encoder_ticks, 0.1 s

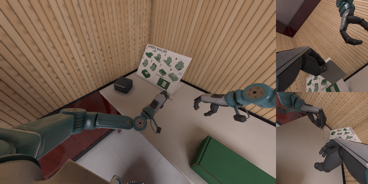R joints 124 31 -147 94 -31 16 134, 549 -161 938, 4 -1 -100, 53 85 1, 33, tips 15 23 124, 21 71 125, 4 71 125. L joints 48 28 -80 98 -67 -54 110, 568 24 945, 86 -30 -42, -40 14 -91, 0, tips 15 -40 123, 21 -51 125, 4 -52 125. Torso joints 304. Base. Head 22 44. Camera 146 30 1363, 67 27 -69, 37 -93 0
3460,2399,379,3115,1695,2225,3575,33,15,23,124,21,71,125,4,71,125,2589,2372,1139,3165,1285,1439,3302,0,15,-40,123,21,-51,125,4,-52,125,304,0,0,2048,2294,2547

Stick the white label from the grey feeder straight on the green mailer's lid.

3460,2399,379,3116,1696,2224,3574,34,15,23,125,21,72,125,4,71,126,2595,2293,1127,3123,1287,1444,3278,0,17,-50,120,20,-43,122,5,-49,123,304,0,0,2048,2292,2547
